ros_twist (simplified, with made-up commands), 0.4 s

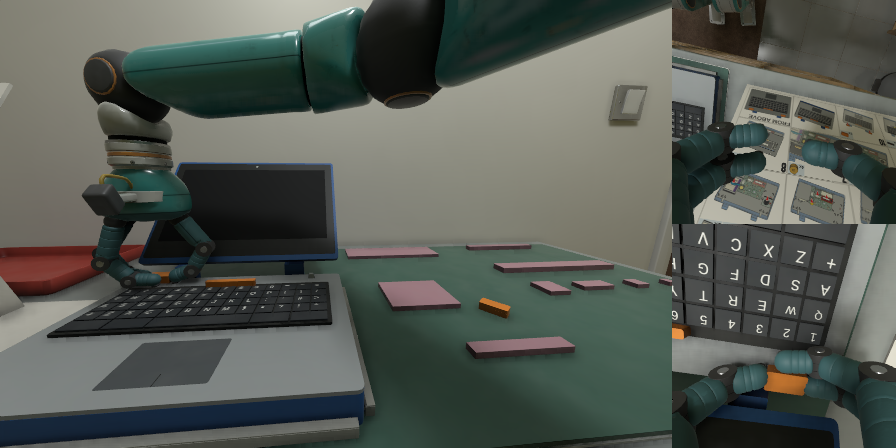R 514 130 34, 0 0 -100, -4 100 0, 14, tips 0 -20 129, 12 2 128, -12 21 131. L 370 342 250, 0 1 -100, 1 100 1, 24, tips 0 22 129, 12 -20 131, -12 -20 130. Base. Camera 188 -24 165, 95 -25 -18, -25 -97 0

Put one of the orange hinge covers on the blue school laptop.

right_twist: {linear: {x: 0.000, y: 0.000, z: -0.001}, angular: {x: 0.00, y: 0.00, z: 0.00}}
right_gripper: {position: 0.020}
right_thumb: {thumb_x: 0.000, thumb_y: -0.019, thumb_z: 0.001}
right_index: {index_x: 0.000, index_y: 0.008, index_z: 0.000}
right_middle: {middle_x: 0.000, middle_y: 0.027, middle_z: 0.008}
left_twist: {linear: {x: 0.000, y: 0.000, z: 0.000}, angular: {x: 0.00, y: 0.00, z: 0.00}}
left_gripper: {position: 0.024}
left_thumb: {thumb_x: 0.000, thumb_y: 0.000, thumb_z: 0.000}
left_index: {index_x: 0.000, index_y: 0.000, index_z: 0.000}
left_middle: {middle_x: 0.000, middle_y: 0.000, middle_z: 0.000}
cmd_vel: {linear: {x: 0.000, y: 0.000}, angular: {z: 0.000}}
